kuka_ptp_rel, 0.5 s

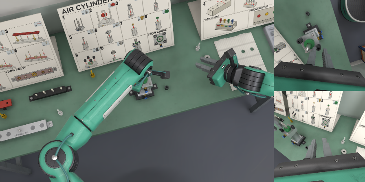R joints 91 56 -98 111 -122 33 37, 683 -186 190, 67 48 -57, 58 -81 0, 19. L joints 91 18 -90 75 -89 90 -69, 680 53 157, 0 -1 -100, -81 59 -1, 19. Torso joints 593. Camera 291 169 1373, 29 -8 -95, -28 -96 0

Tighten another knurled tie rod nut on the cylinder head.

R: PTP_REL {A1 -0.65, A2 -0.04, A3 -0.05, A4 -0.09, A5 -0.88, A6 -0.37, A7 0.41}
L: PTP_REL {A1 -0.13, A2 -0.23, A3 -0.68, A4 -0.20, A5 -0.04, A6 -0.36, A7 60.98}
SET_torso({t1 5.7})
